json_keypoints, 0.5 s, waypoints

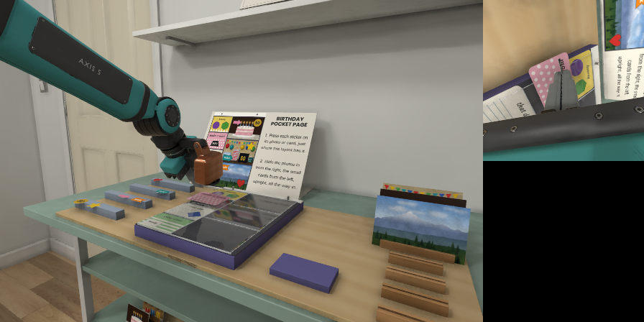R 697 -150 84, 58 -16 -80, 77 -22 60, 0. Camera -8 -464 288, 95 26 -19, 26 -97 0
{"arm": {"points": [628.4, -130.4, 180.6, 689.6, -147.9, 78.4, 705.2, -152.3, 90.5]}}

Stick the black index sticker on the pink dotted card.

{"arm": {"points": [605.7, -162.3, 168.9, 662.6, -179.0, 64.1, 678.5, -183.4, 75.3]}}
